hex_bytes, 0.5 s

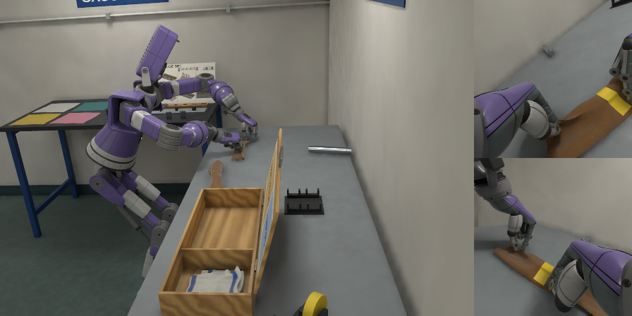R -47 756 2039, 24 88 40, 96 -29 5, 0, tips 21 44 80, 19 40 121, 6 44 74, -10 40 66. L 19 750 2162, -2 100 -5, -95 0 31, 0, tips 15 -37 125, 16 -56 126, 6 -44 74, -10 -40 66. Base. Camera 1628, -2 37 93, 100 6 0

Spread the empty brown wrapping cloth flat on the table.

800800800800800800FFF8008008007FA80C80580080080080080080080081E7FF800800800FFF8027A780481385B7EE800800800800800800800800800
